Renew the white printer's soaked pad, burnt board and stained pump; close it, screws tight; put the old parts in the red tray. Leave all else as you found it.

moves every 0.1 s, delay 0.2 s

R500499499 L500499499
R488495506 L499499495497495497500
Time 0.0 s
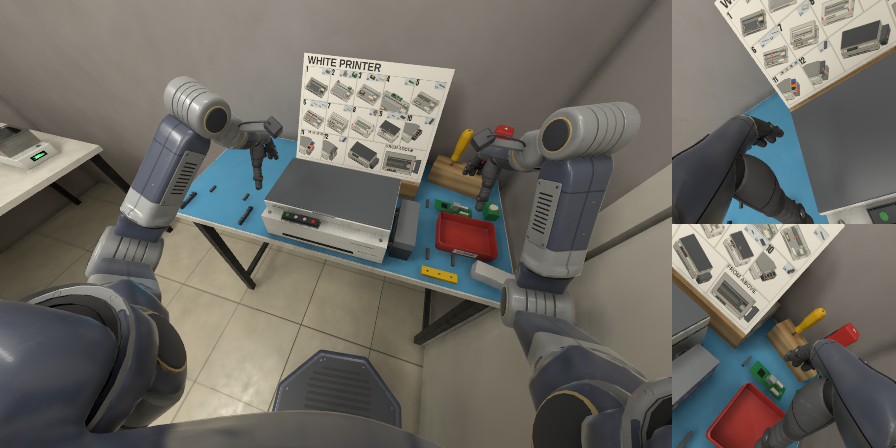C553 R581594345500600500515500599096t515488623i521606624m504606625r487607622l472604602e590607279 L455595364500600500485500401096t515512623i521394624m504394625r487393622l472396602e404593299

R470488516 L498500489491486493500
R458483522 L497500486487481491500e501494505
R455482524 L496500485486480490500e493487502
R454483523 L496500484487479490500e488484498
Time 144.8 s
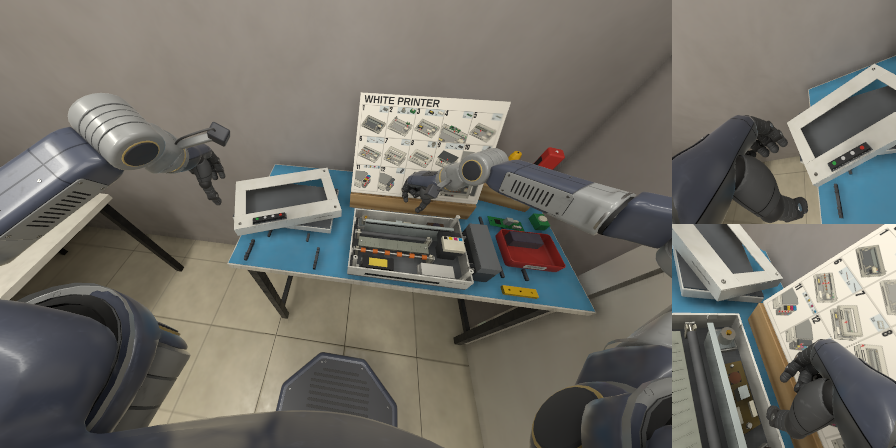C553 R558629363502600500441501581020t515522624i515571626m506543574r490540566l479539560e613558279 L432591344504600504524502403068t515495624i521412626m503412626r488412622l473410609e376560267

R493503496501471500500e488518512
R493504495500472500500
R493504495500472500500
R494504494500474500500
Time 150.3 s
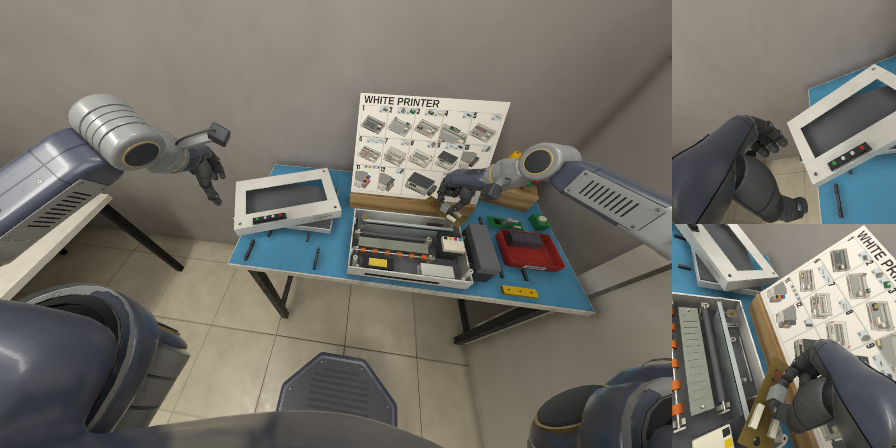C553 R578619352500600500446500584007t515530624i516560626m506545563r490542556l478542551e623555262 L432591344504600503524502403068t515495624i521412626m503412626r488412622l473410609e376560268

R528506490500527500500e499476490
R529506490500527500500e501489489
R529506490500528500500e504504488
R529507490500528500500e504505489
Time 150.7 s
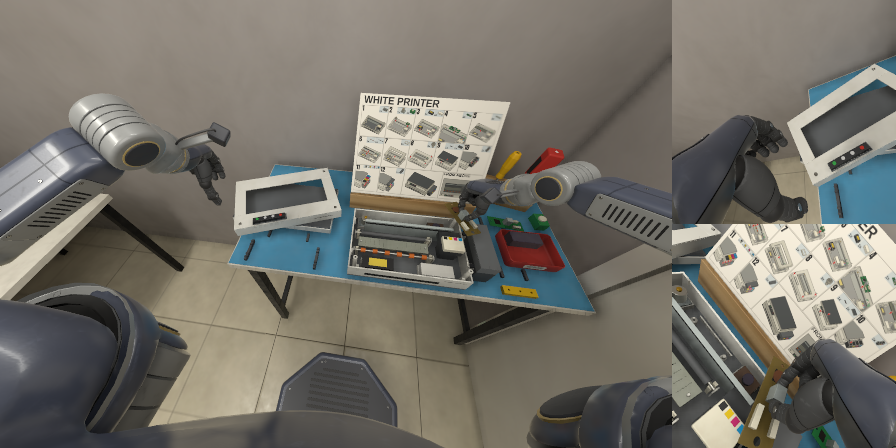C553 R591621348500600500484500599007t515530624i516560626m506545563r490542556l478542551e624545254 L432591344504600503524502403068t515495624i521412626m503412626r488412622l473410609e376560268

R529506490500528500500
R529506490500528500500
R529506490500527500500
R529507490500527500500e500503502
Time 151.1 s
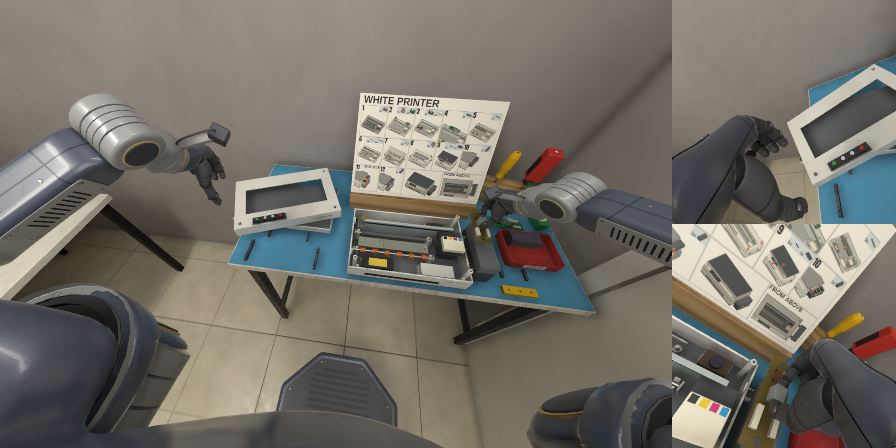C553 R604624344499600500526500596007t515530624i516560626m506545563r490542556l478542551e625546249 L432591344504600504524502403068t515495624i521412626m503412626r488412622l473410609e376560268

R529506490500528500500t503514496r500501500e500503503
R529506490500528500500e500504504
R529506490500527500500e499504507
R529506490500527499500
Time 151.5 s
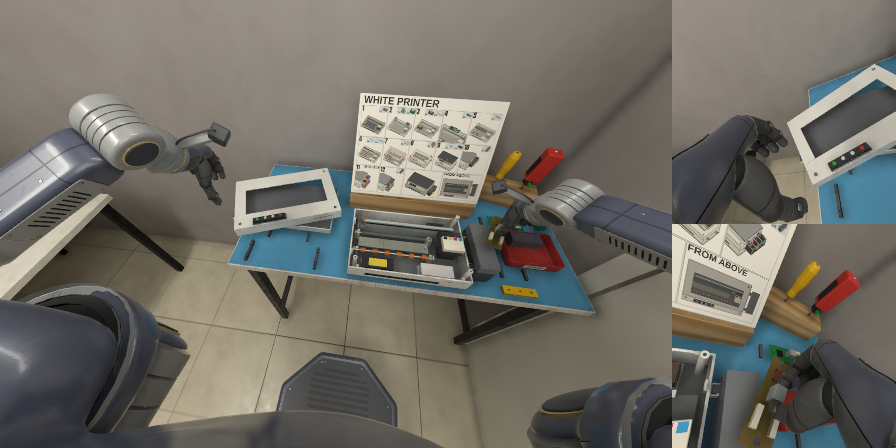C553 R617628340499600501563500577007t516530624i516560626m506545563r490543556l478542551e626547249 L432591344504600504524502403068t515495624i521412626m503412626r488412622l473410609e376560268

R528506489500527500500
R528506490500527500500
R529506490499527500500e498508512
R528507490499527500500e497507514
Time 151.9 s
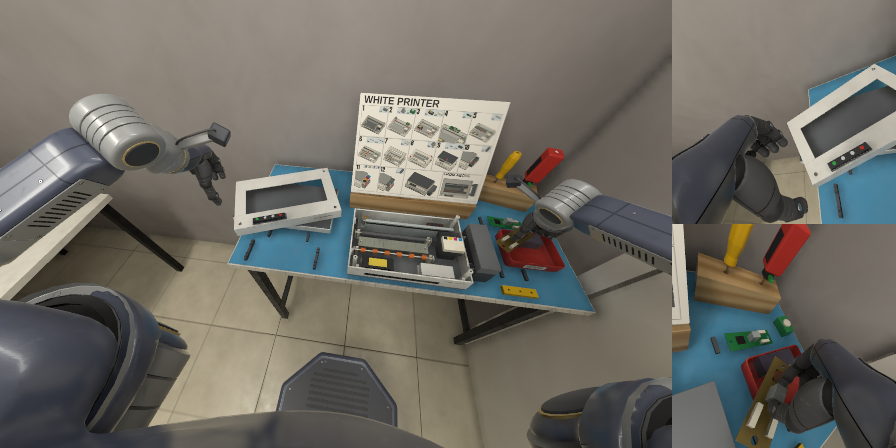C553 R630631335499600501589500545007t517530624i517560626m506545563r490543556l478542551e626550251 L432591344504600504524502403068t515495624i521412626m503412626r488412622l473410609e376560268

R528507490500527499500e497509513
R527508490500526499500e496510515
R522516492500522500500
R517523494500516500500
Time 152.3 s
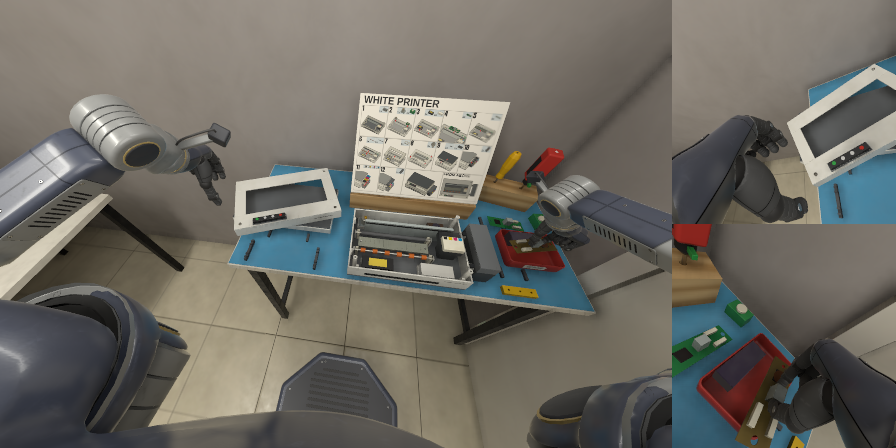C553 R643634331500600501600500505007t517530624i517560626m506545563r490543556l478542551e625554255 L432591344504600504524502403068t515495624i521412626m503412626r488412622l473410609e376560268

R509517496500508500500
hold
hold
hold
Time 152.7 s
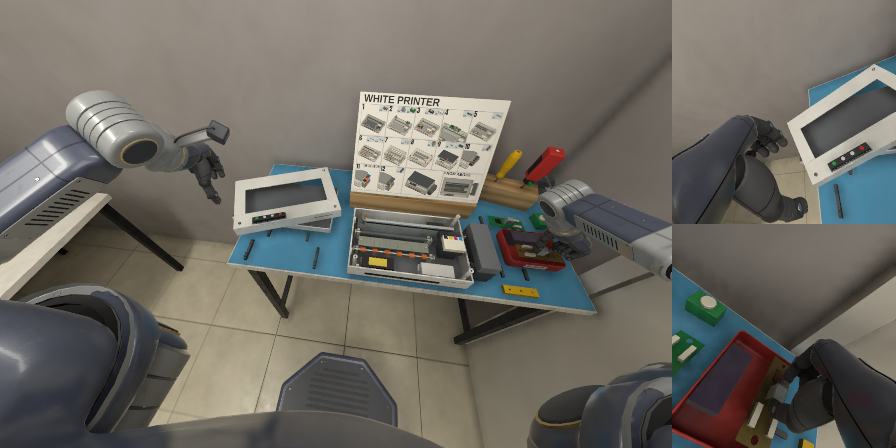C553 R649641329499600501599501485007t517530624i517560626m506545563r490543556l478542551e624559259 L432590344504600504524502403068t515495624i521412626m503412626r488412622l473410609e376560268

hold
hold
R500499500
hold
R499499500
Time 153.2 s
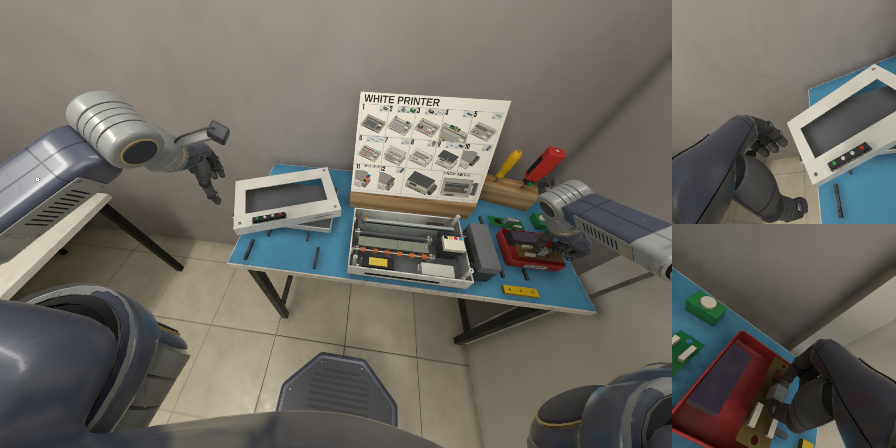C553 R649641329500600501599500486007t517530624i517559626m506545563r490543556l478542551e624559260 L432590344504600504524502403068t515495624i521412626m503412626r488412622l473410609e376560268

hold
hold
R501502499500499500500
R501508498499498500500
R501519498
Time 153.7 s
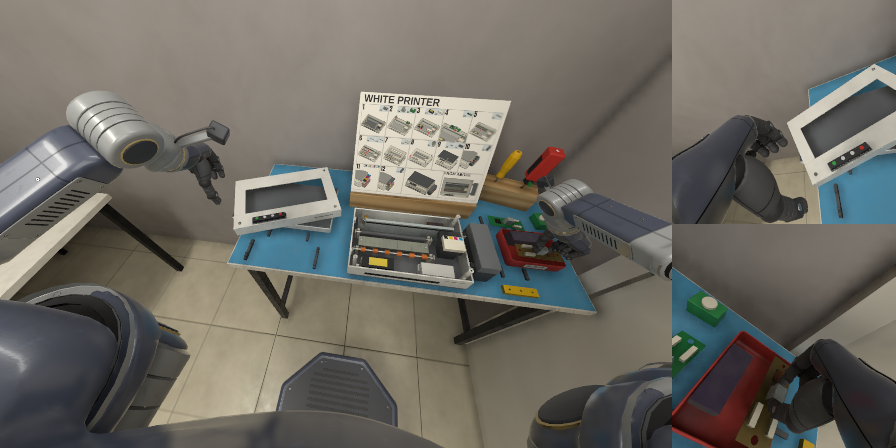C553 R649641330500600501599500486007t517530624i517560626m506545563r490543556l478542551e624559260 L432590344504600504524502403068t515495624i521412626m503412626r488412622l473410609e376560268

R500527499e496515508
R500522499
R500511499
R499504499t500514495i501486495
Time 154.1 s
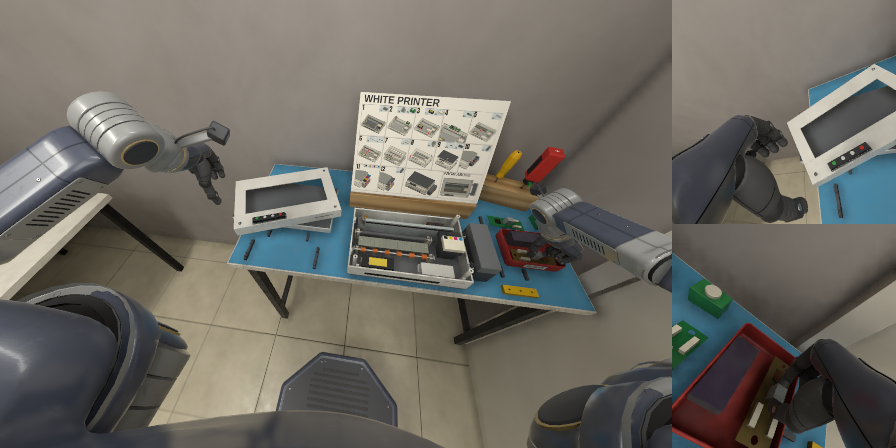C553 R649649330499600500599500487007t517530624i517559626m506545563r490543556l478542551e623565261 L432591344504600503524502403068t515495624i521412626m503412626r488412622l473410609e376560268

hold
hold
hold
Rt501507498i501493498
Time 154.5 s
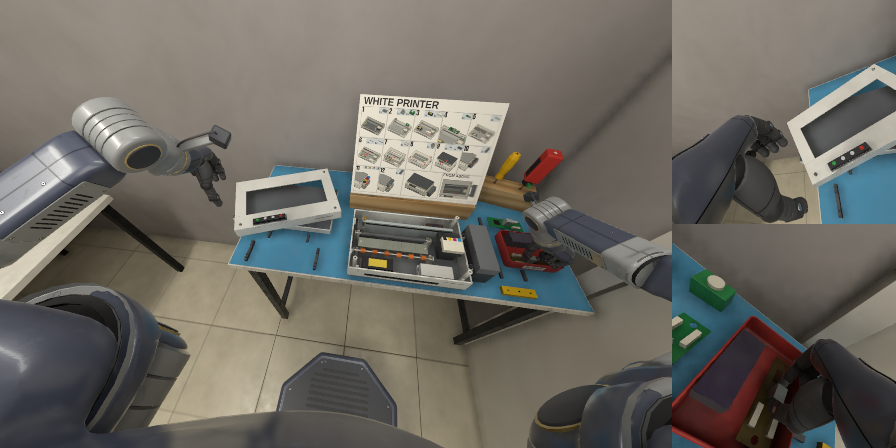C553 R649653329500600500599500487007t516530624i516560626m506545563r490543556l478542551e622567262 L432592344504600504524502403068t515495624i521412626m503412626r488412622l473410609e376561267

Rt501500500i500499500
Rt500499500i500502500
Rt500497500i500503500
Rt500497500i500504500
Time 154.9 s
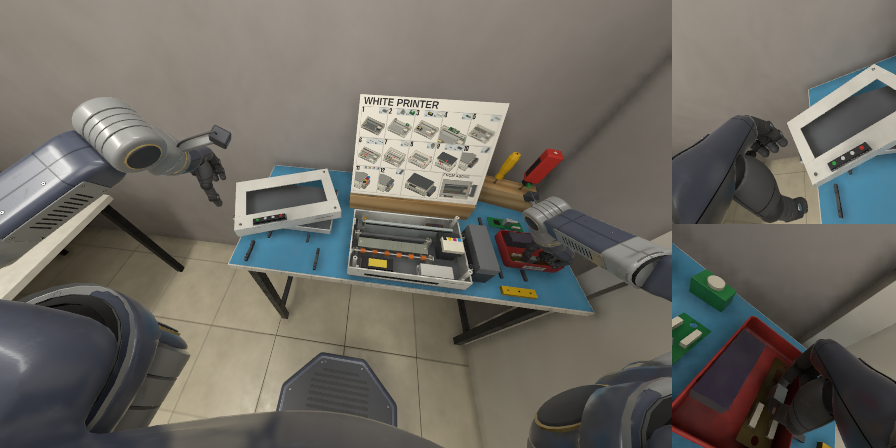C553 R649653329500600500599500487009t516529624i515560626m506545563r490543556l478542551e622567262 L432592344504600504524502403068t515495624i521412626m503412626r488412622l473410609e376561267

Rt499495500i499507499m500500502r500499502l500499501
Rt499498500m500497504r500500504l501498505
R500500499m500499507r500499504l500499503
Ri500501500m500500504r500497504l501499506
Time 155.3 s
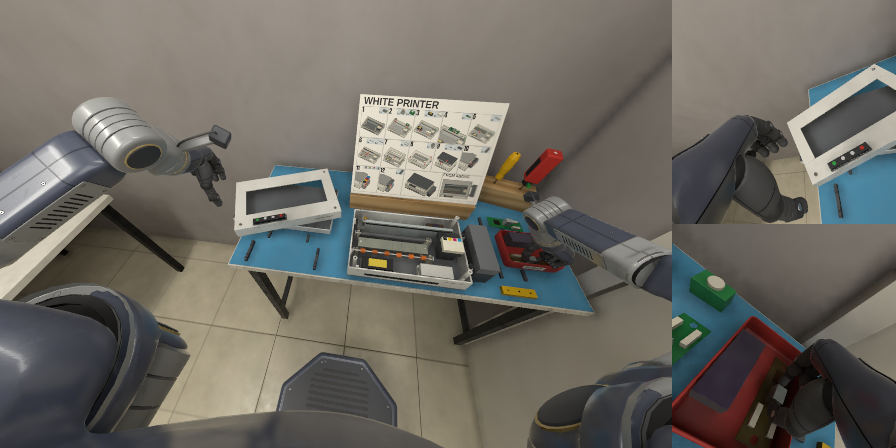C553 R649653329500600500599500487016t516525624i515566625m506545564r490542557l478541552e622567262 L432592344504600504524502403068t515495624i521412626m503412626r488412622l473410609e376561267

Rm500500503r500498504l501499504
Rm500500502r500499505l501499504
hold
Rm500500502r500500502l500500501
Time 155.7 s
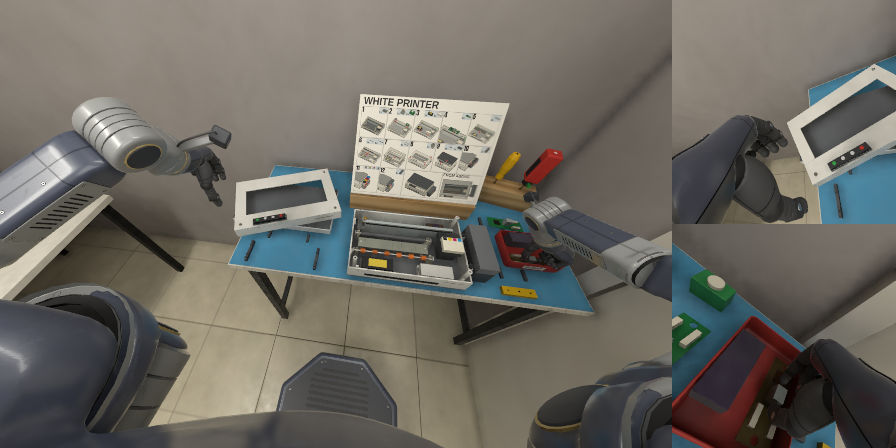C553 R649653329500600500599500487016t515525624i515569625m507543569r490540563l479539558e622567262 L432592344504600504524502403068t515495624i521412626m503412626r488412622l473410609e376561267

R499493499t500498500i500503500m500500502r500500501
R499483499m500500502r500500501
R498475499500496499500m500500502
R494473499500491499500m500500502e505480490
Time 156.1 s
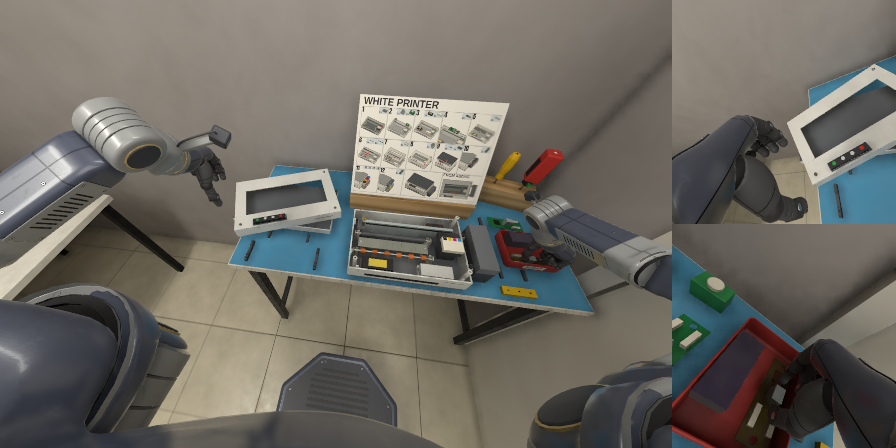C553 R649651329500600500599500487017t515524624i515570625m507543571r490540565l479539559e623567261 L432592344504600503524502403068t515495624i521412626m503412626r488412622l473410609e376561267

R491478499500484500500e505479486
R490486499500477500500m500501502
R490492499500473500500
R489495499500472500500
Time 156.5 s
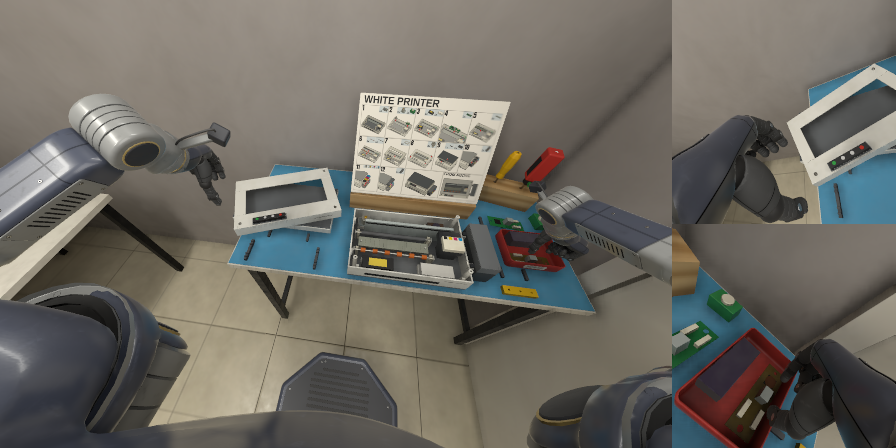C553 R647640330501600500600499506019t515523624i515572625m507543573r490540566l479539559e625558257 L432591344504600503524502403068t515495624i521412626m503412626r488412622l473410609e376560268

R488495499500472500500e504491478
R487495499500472500500e503490479
R487495498500472500500e502490480
R487494499501472500500e501490482
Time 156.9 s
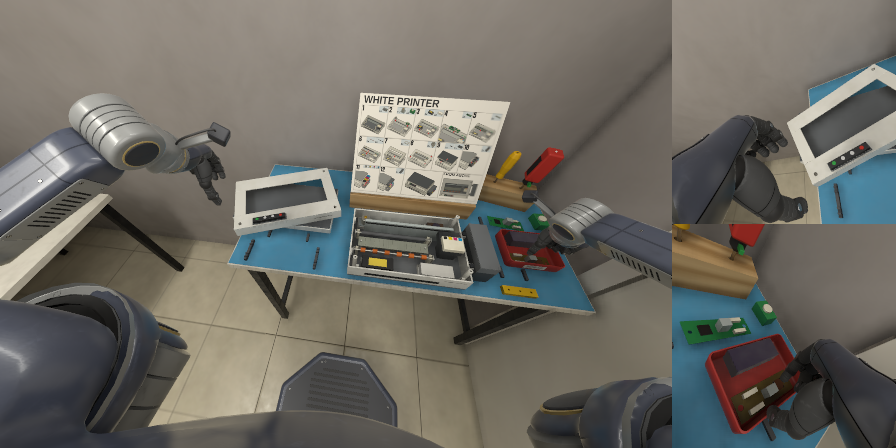C553 R641638330501600500588499547020t515523624i515572625m507544575r490540566l479539559e627554247 L432591344504600503524502403068t515495624i521412626m503412626r488412622l473410609e376560268

R487494499501472500500e500490484
R486494499500472500500e499488488
R485494498500472499500e498486492
R484494498500472500500e498487494
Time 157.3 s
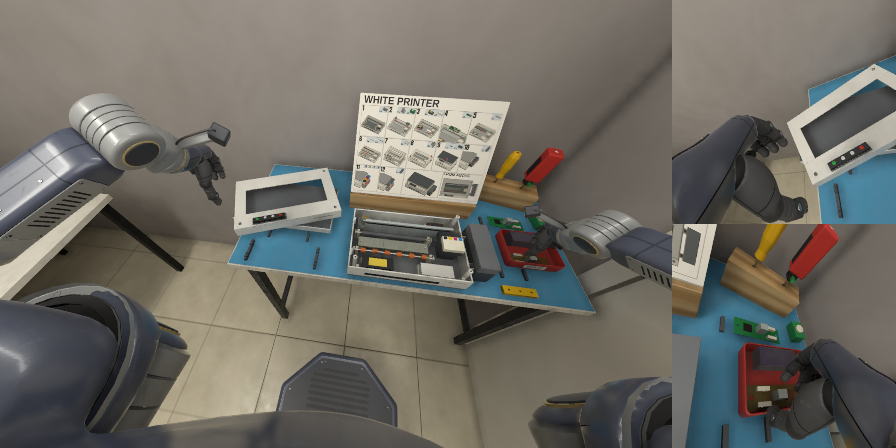C553 R636636329501600500560499580020t515523624i515572625m507544575r490540566l479539559e627549239 L432591344504600504524502403068t515495624i521412626m503412626r488412622l473410609e376560268

R485494499500473500500
R486493499500474499500
R487494499500473500500
R488495498500472500500
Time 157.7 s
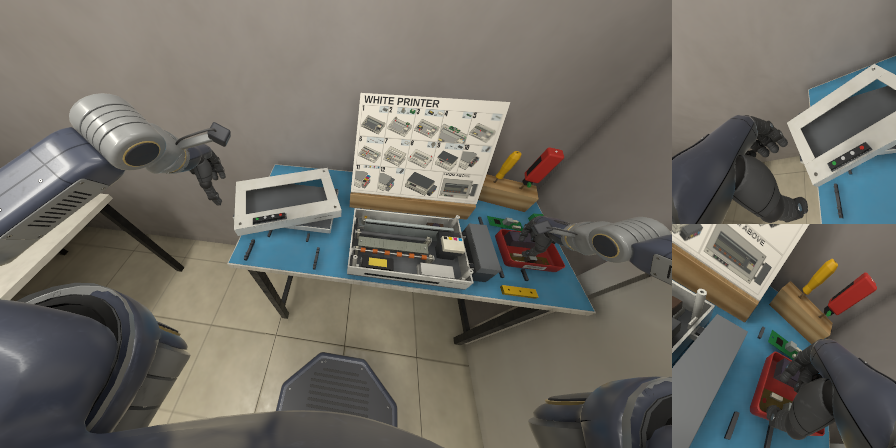C553 R629634329502600501523499597020t515523624i515572625m507544575r490540566l479539559e627544235 L432591344504600503524502403068t515495624i521412626m503412626r488412622l473410609e376560268

R490496498501472500500
R490496499501471500500
R489496499501471500500e500529503
R488496499500471500500e500518510
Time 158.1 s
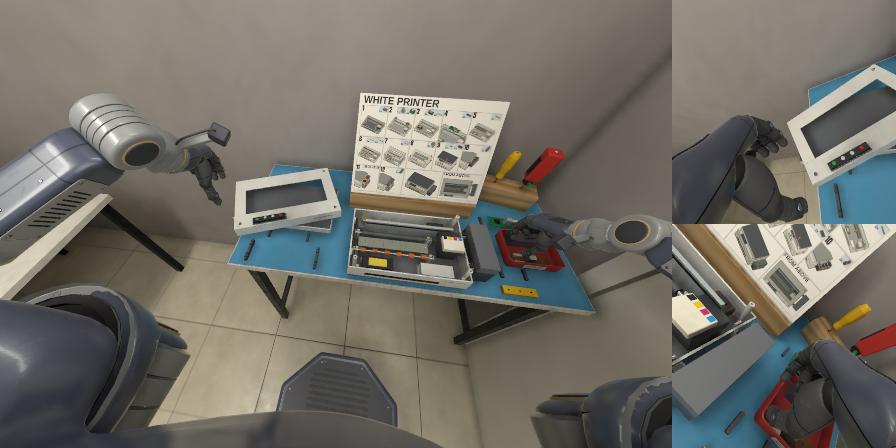C553 R624632329501600502482498598020t515523624i515572625m507544575r490540566l479539559e628557229 L432591344504600504524502403068t515495624i521412626m503412626r488412622l473410609e376560268

R488495499500471500500e499514513
R489495499501471500500e499512517
R489496499501472499500
R488496499500472499500
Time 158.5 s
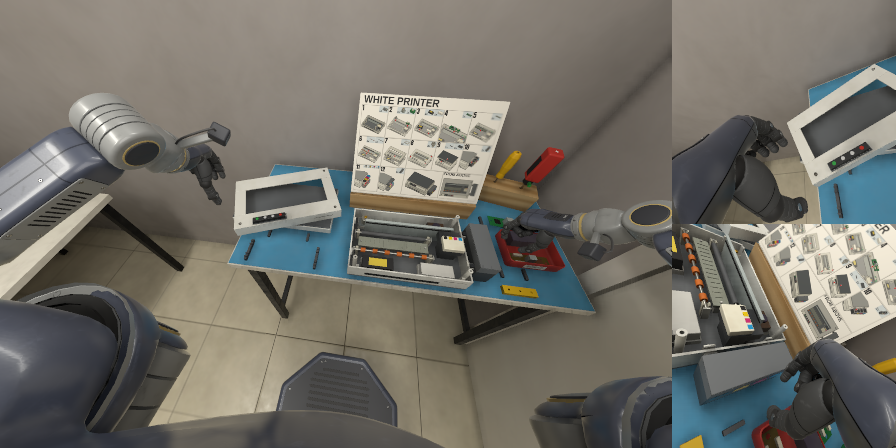C553 R619630329500600504442497581020t515523624i515572625m507544575r490540566l479539559e628567232 L432592344504600504524502403068t515495624i521412626m503412626r488412622l473410609e376561268

R488494499500472500500
R488495499500472500500e497500526
R488495499500472500500e496496527
R488495499500472500500e495495529
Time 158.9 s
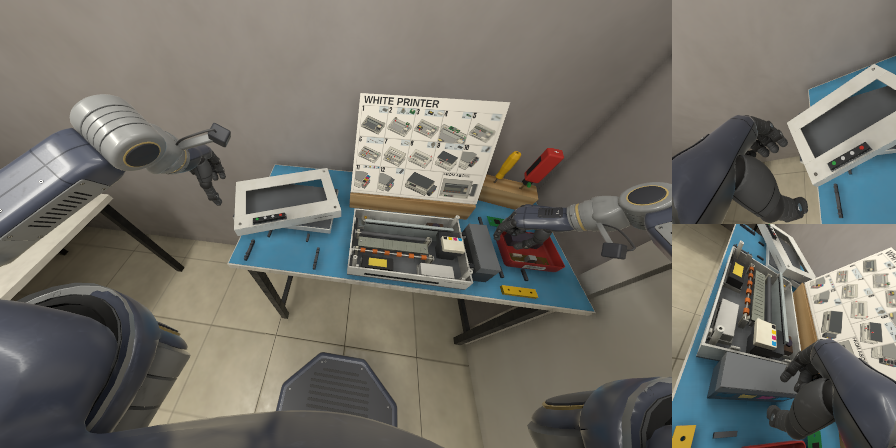C553 R614628329499600504413497550020t515523624i515572625m507544575r490540566l479539559e627570241 L432591344504600504524502403068t515495624i521412626m503412626r488412622l473410609e376561268

R489496499500477500500
R494497499500488500500
hold
hold
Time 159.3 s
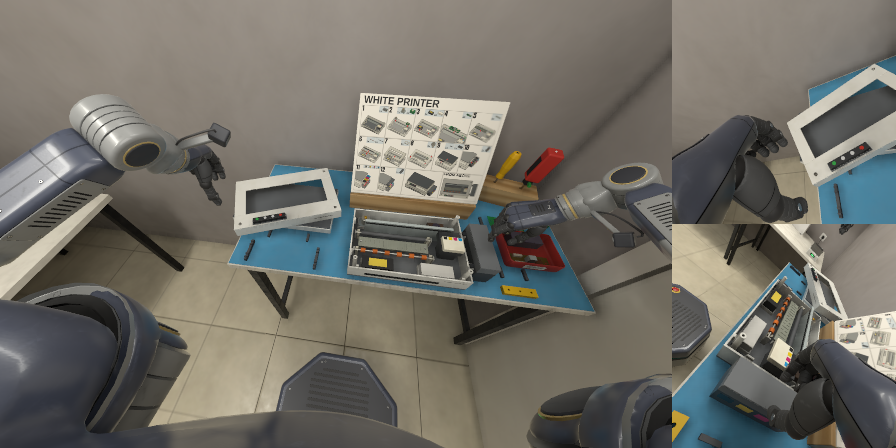C553 R609626329497600504401497515020t515523624i515572625m507544575r490540566l479539559e626568252 L432591344504600503524502403068t515495624i521412626m503412626r488412622l473410609e376560267

R500500499500500500500
hold
B502499500
B509496500
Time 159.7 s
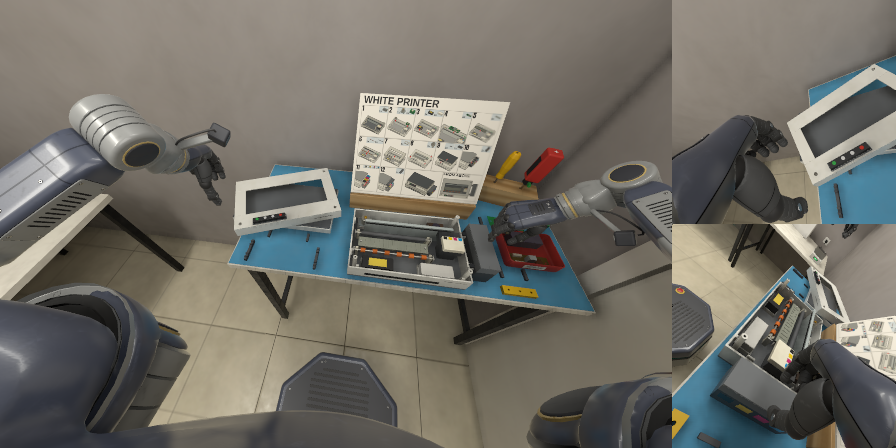C553 R610626329497600504401497514020t515523624i515572625m507544575r490540566l479539559e625568253 L432591344504600504524502403068t515495624i521412626m503412626r488412622l473410609e376560268

B521490500
B532484500
B541480500
B547478500
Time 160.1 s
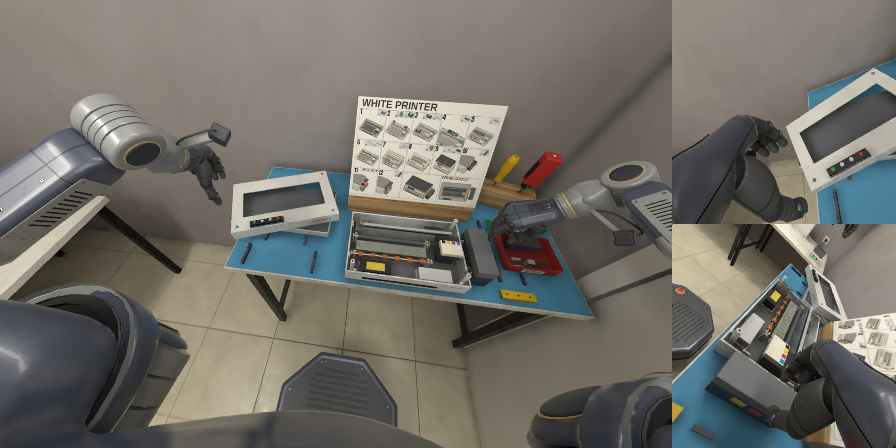C553 R610625330498600504401497514020t515523624i515572625m507544575r490540566l479539559e626568254 L432591345505600504524503403068t515495624i521412626m503412626r488412622l473410609e377561268

R501500500500500500500 B550477500
B548477501
B544479501
R499498497 B536483500
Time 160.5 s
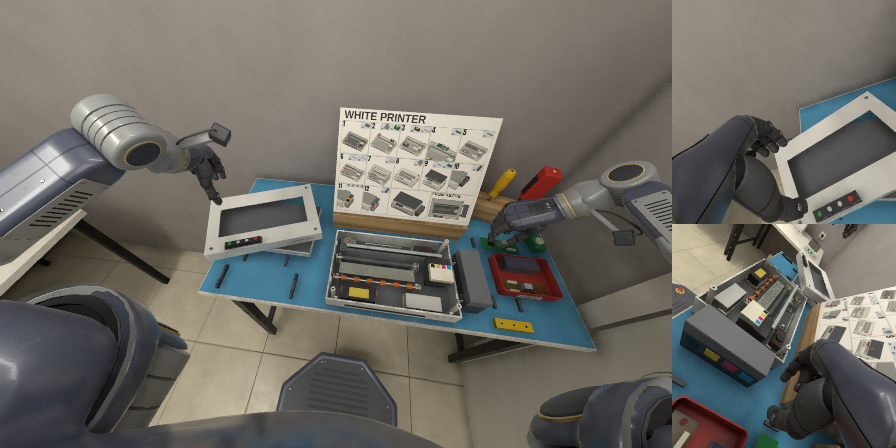C553 R609626329497600504401497514020t515523624i515572625m507544575r490540566l479539559e623568250 L432591344504600503524502403068t515495624i521412626m503412626r488412622l473410609e374560265

B526487500
B515493500
hold
hold
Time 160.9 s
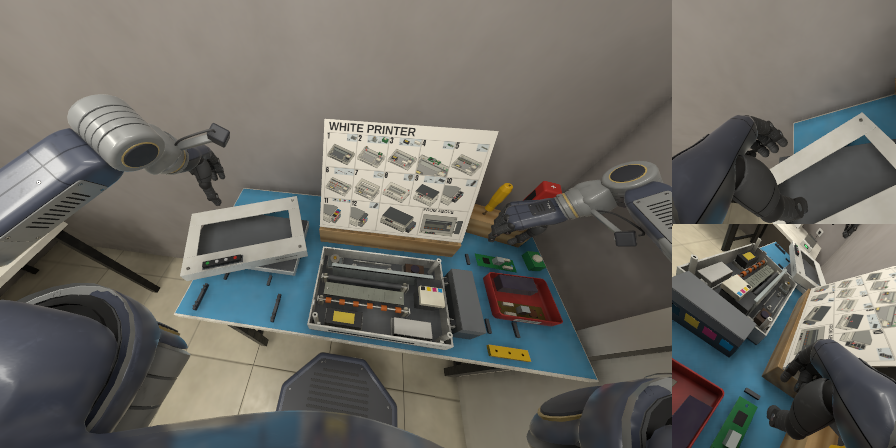C553 R609627328497600504401497514020t515523624i515572625m507544575r490540566l479539559e624568250 L432591343504600503524502403068t515495624i521412626m503412626r488412622l473410609e375560265

hold
hold
hold
hold
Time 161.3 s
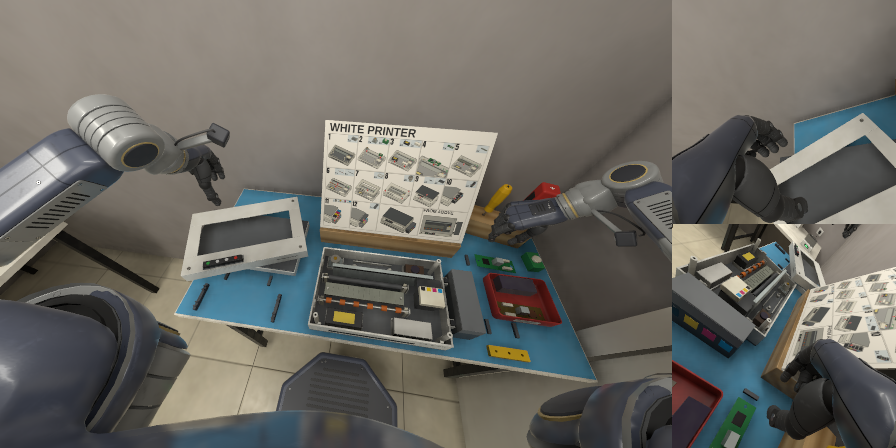C553 R610626329497600504401497514020t515523624i515572625m507544575r490540566l479539559e626568253 L432591344504600504524503403068t515495624i521412626m503412626r488412622l473410609e377561268

hold
hold
hold
hold
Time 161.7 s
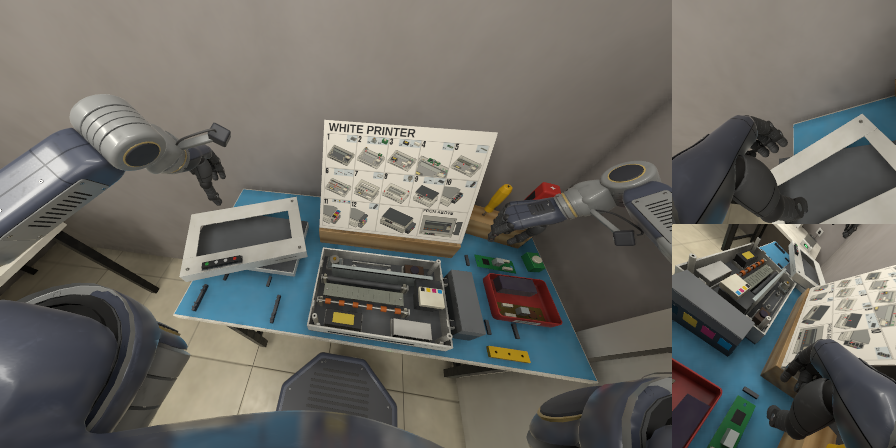C553 R609626329497600504401497514020t515523624i515572625m507544575r490540566l479539559e625568253 L432591344504600503524502403068t515495624i521412626m503412626r488412622l473410609e376560267

R516511498
R530523496
R529531495
R521533495499500500500e494513512
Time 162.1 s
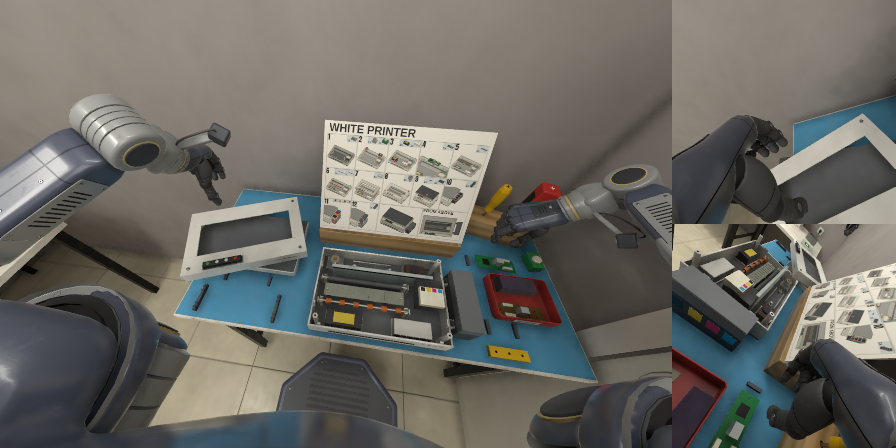C553 R615629329497600504401497514020t515523624i515572625m507544575r490540566l479539559e625569253 L432591344504600504524502403068t515495624i521412626m503412626r488412622l473410609e377560268

R510523497
R503509499
hold
hold
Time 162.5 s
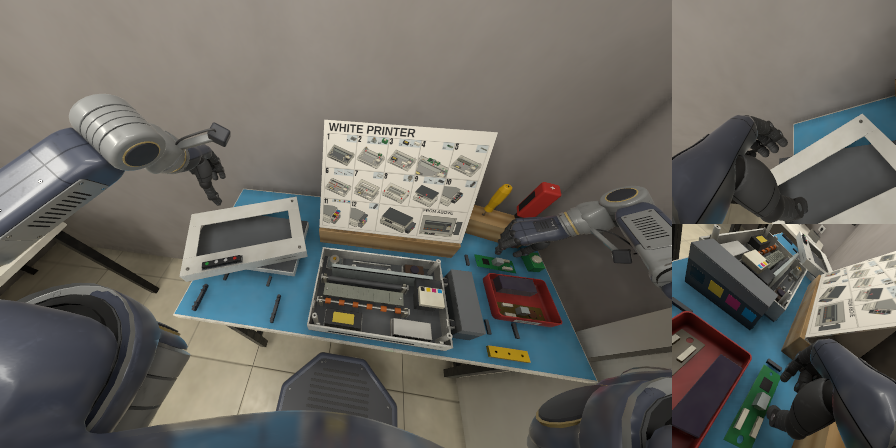C553 R622641327497600503401496514020t515523624i515572625m507544575r490540566l479539559e623575257 L432591344504600503524502403068t515495624i521412626m503412626r488412622l473410609e376560268

hold
hold
R500506499
R500513499
R499522499
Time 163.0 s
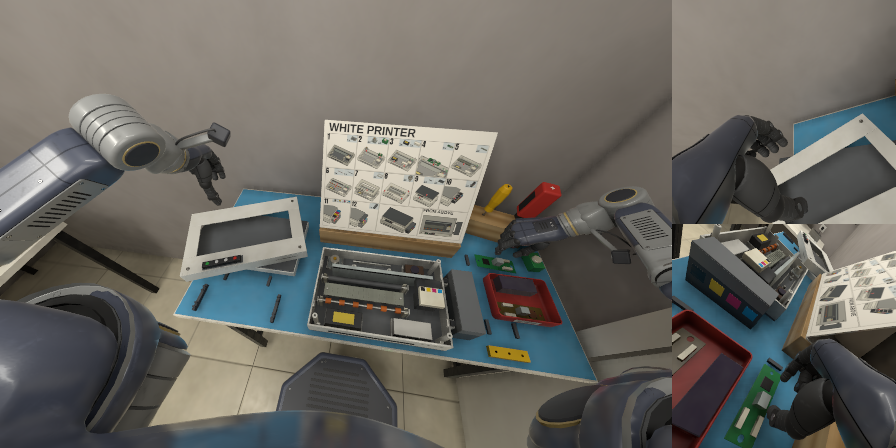C553 R622641327497600503401497514020t515523624i515572625m507544575r490540566l479539559e623575258 L432591344504600504524502403068t515495624i521412626m503412626r488412622l473410609e376560268

R499527499
R499519499
hold
hold
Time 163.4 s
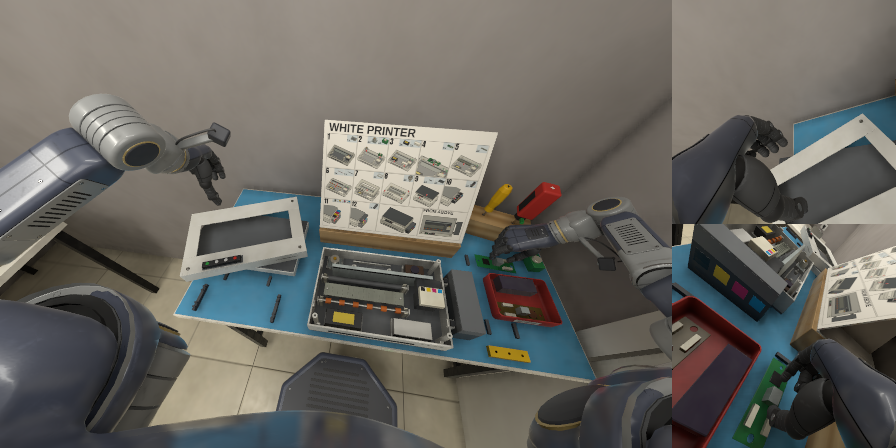C553 R622650327497600503401497514020t515523624i515572625m507544575r490540566l479539559e621580260 L432591344504600504524502403068t515495624i521412626m503412626r488412622l473410609e376560268

hold
hold
Rt500503500i500497500
Ri500496500
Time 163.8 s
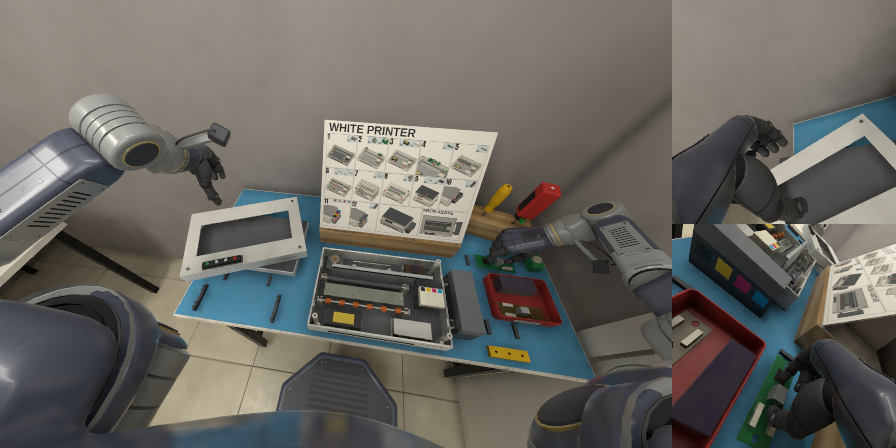C553 R622652327497600503401497514020t515523624i515572625m507544575r490540566l479539559e620581260 L432591344504600504524502403068t515495624i521412626m503412626r488412622l473410609e376560268

hold
Rt500503500i500496500
Ri500496500
Ri500496500
Rt500503500i500496500
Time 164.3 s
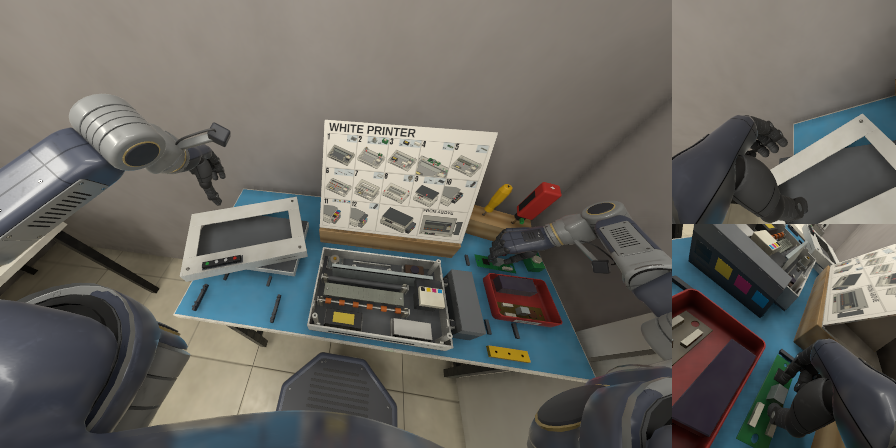C553 R622652327497600503401497514015t515526624i515568625m507544575r490540566l479539559e620581260 L432591344504600503524502403068t515495624i521412626m503412626r488412622l473410609e376560268

Ri500496500
Ri500496500
Rt499503500i500496500
Rt500501500i500498499
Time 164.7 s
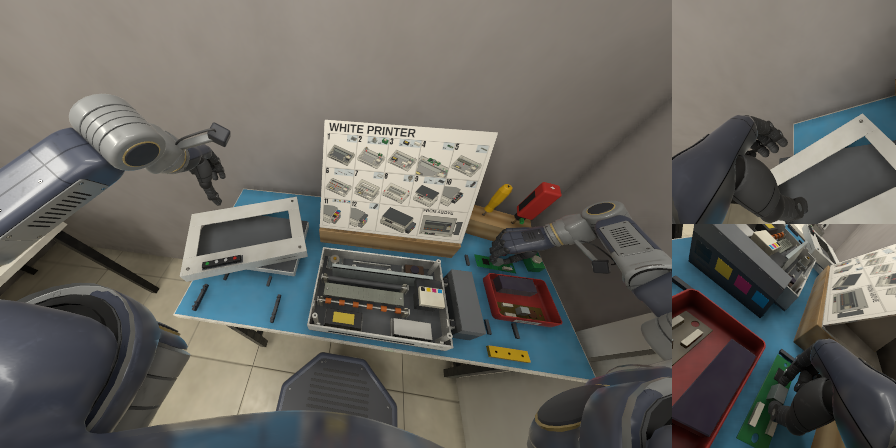C553 R622652327497600503401497514010t515529624i515563625m507544575r490540566l479539559e620581260 L432591344504600504524502403068t515495624i521412626m503412626r488412622l473410609e376560268

Rt500506499i501494498m500500498r500500499l500500499
Rt501511497i502489496m500500497r500500497l501500497
Rt501513496i502487496
Rt501514496i502487496m500500497r500500497
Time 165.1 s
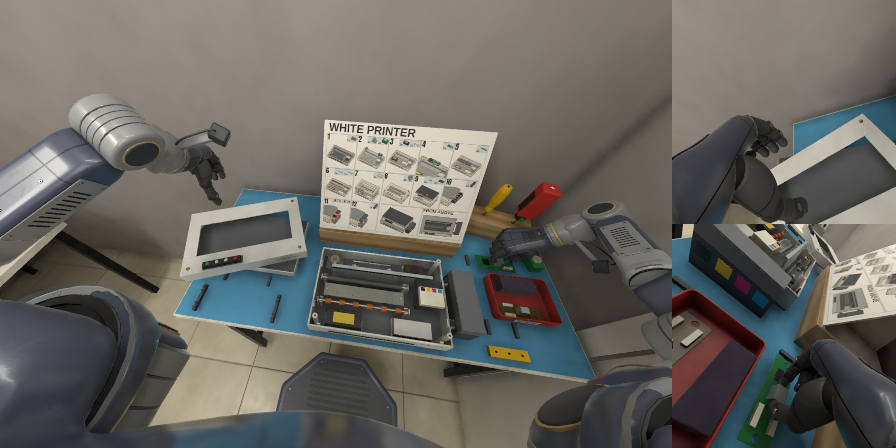C553 R622652327497600503401497514008t515529624i515561625m507544574r490540566l478539559e620581260 L432591344504600504524502403068t515495624i521412626m503412626r488412622l473410609e376560268

Rm500500497r500500497l501500498
Rm500500497l500500498
Rm500500497r500500497l500500498
Rm500500497r500500497l500500498
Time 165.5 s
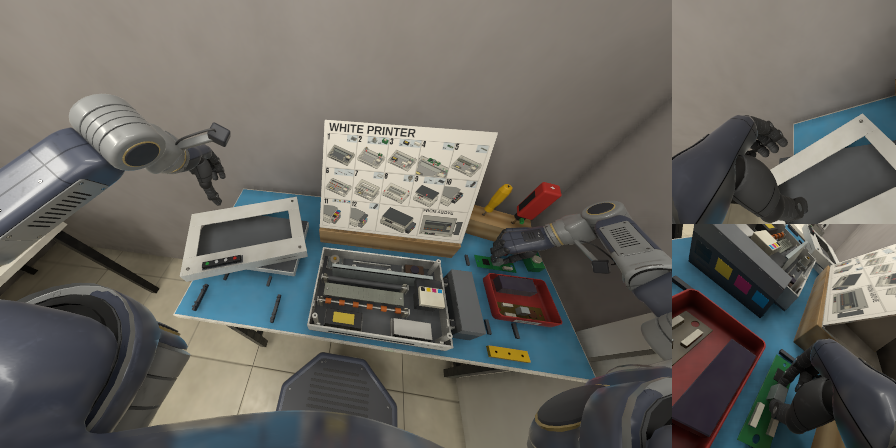C553 R622652327497600503401497514007t515531624i516561625m507544570r490540562l479539556e620581260 L432591344504600504524502403068t515495624i521412626m503412626r488412622l473410609e376560268

R500498499
R500492499t502513496m500500497r500501497l500501498
R500483499e504488498
R500466499m500500497l500501498
R499452499
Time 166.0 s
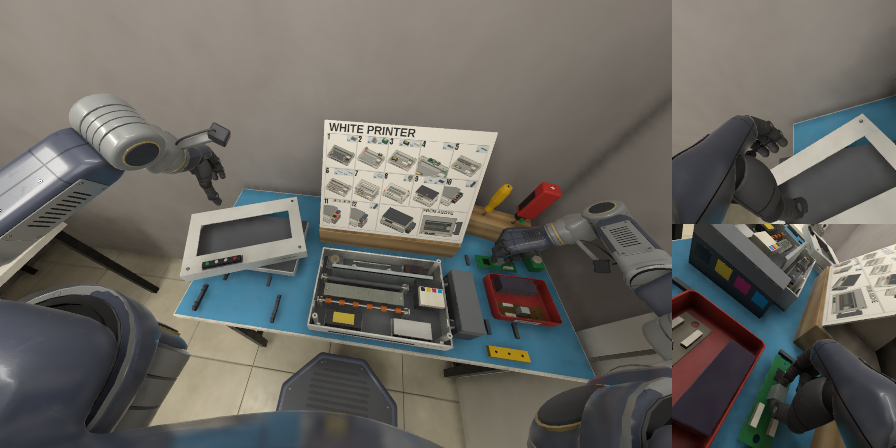C553 R622651327497600503401497514007t515531624i516561625m507544567r490540558l479540553e621580259 L432591344504600503524502403068t515495624i521412626m503412626r488412622l473410609e376560268

R493447499m500501498r500501499l500501499
R485451498e507475490
R470464497500500499500
R456479497r499502499
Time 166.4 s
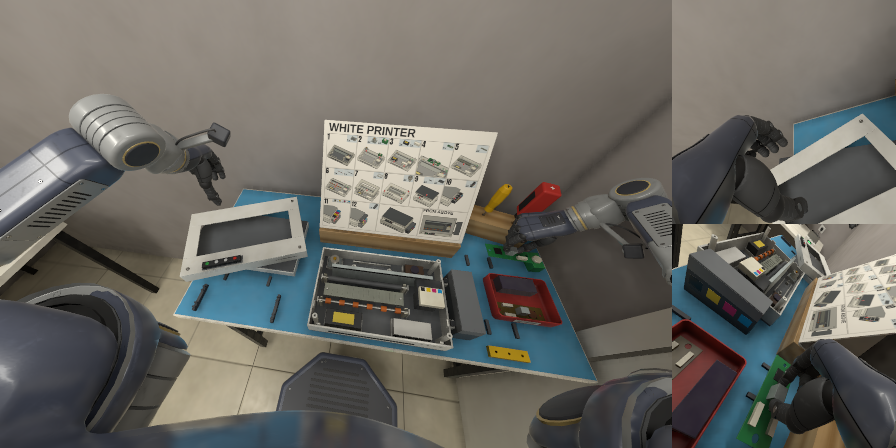C553 R621632327497600503401497514007t516531624i516561625m507544564r490541557l478541551e624571255 L432591344504600504524502403068t515495624i521412626m503412626r488412622l473410609e376560268

R448492497499500498500e502497490
R446500496e501498496
R446504496500500499500e500500500
R447505496500500499500e499500505
